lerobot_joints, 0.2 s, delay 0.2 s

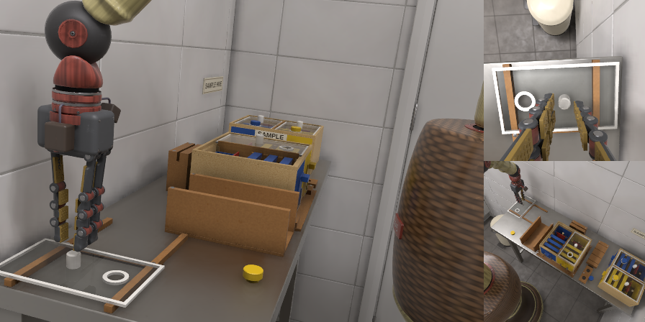R joints -17 47 26 67 0 40 -66, 695 209 66, 0 0 -100, 99 -11 0, 28. Torso joints 388. Base. Camera 384 802 349, 13 -96 -24, -98 -15 11
{"j1.pos": -17.5, "j2.pos": 46.8, "j3.pos": 25.7, "j4.pos": 66.8, "j5.pos": -0.2, "j6.pos": 40.2, "j7.pos": -65.9, "grip.pos": 21, "t1.pos": 388.4, "forward.pos": 0.0, "left.pos": 0.0, "turn_left.pos": 0.0}

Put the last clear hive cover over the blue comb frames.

{"j1.pos": -17.5, "j2.pos": 48.4, "j3.pos": 24.9, "j4.pos": 67.0, "j5.pos": -0.2, "j6.pos": 39.1, "j7.pos": -66.0, "grip.pos": 21, "t1.pos": 388.4, "forward.pos": 0.0, "left.pos": 0.0, "turn_left.pos": 0.0}
